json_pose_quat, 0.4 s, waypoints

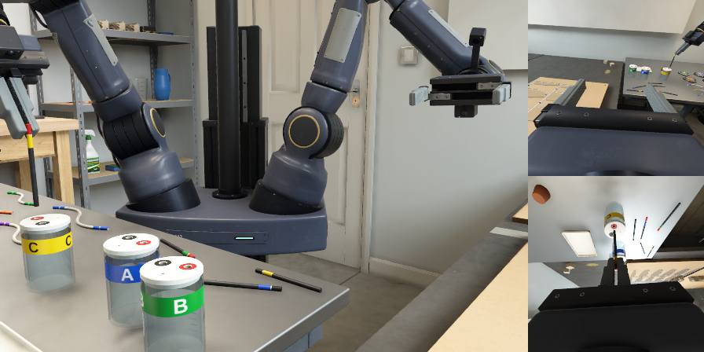R 560 -155 1016, 28 48 -83, -87 50 0, 5. L 340 410 1042, 87 -47 -10, -48 -88 -4, 110. Camera 1102 178 1067, -98 -8 -19, -8 100 0
{"right": {"position": [0.560, -0.155, 1.016], "rotation": [0.249, -0.479, 0.830, 0.144], "gripper": 0.005}, "left": {"position": [0.340, 0.410, 1.042], "rotation": [0.153, 0.715, -0.196, 0.653], "gripper": 0.110}}

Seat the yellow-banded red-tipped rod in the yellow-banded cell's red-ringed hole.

{"right": {"position": [0.561, -0.155, 1.005], "gripper": 0.000}, "left": {"rotation": [0.152, 0.715, -0.196, 0.653]}}
